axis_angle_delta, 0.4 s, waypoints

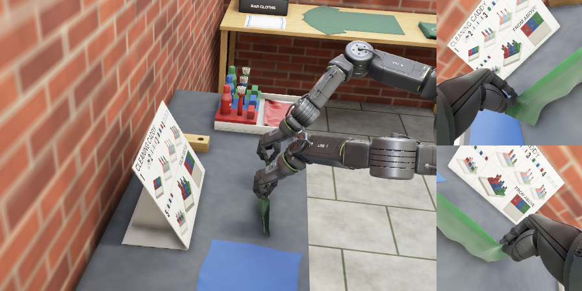R 620 -82 131, 1 0 -100, 100 0 1, 0, tips 12 33 102, 21 40 105, 5 44 102, -9 36 47, -18 35 43. L 620 112 132, 0 0 -100, -100 0 0, 0, tips 13 -36 103, 20 -44 106, 2 -41 103, -9 -36 47, -19 -35 43. Base. Camera 632 1346 996, 9 -86 -50, -99 -13 4

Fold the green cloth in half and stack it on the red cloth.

right position: -5.1 -0.7 3.5; rotation: -0.56 0.80 -0.21 0.6; thumb: 0.4 2.2 -1.1; index: -0.7 -1.4 -0.7; middle: 0.0 -0.7 -0.4; ring: 0.0 0.0 -0.1; little: 0.0 0.0 0.0
left position: -5.1 -0.6 3.5; rotation: 0.18 -0.91 -0.37 1.1; thumb: 0.3 -2.5 -1.3; index: -0.4 1.7 -0.8; middle: 0.2 0.9 -0.5; ring: 0.0 0.0 0.1; little: 0.0 0.0 0.0
base: 0.0 0.0 0.0
